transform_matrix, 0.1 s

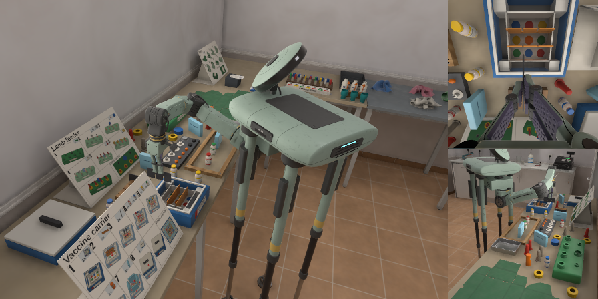R 297 456 156, 0 1 -100, -61 79 1, 2. Base. Camera -730 871 949, 68 -50 -53, -55 -83 7
matrix: -0.790 -0.613 0.002 0.297 -0.613 0.790 0.009 0.456 -0.007 0.006 -1.000 0.156; gripper: 0.002
base: 0.000 0.000 0.000

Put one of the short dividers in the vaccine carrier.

matrix: -0.785 -0.620 -0.004 0.252 -0.620 0.785 0.002 0.420 0.002 0.004 -1.000 0.153; gripper: 0.000
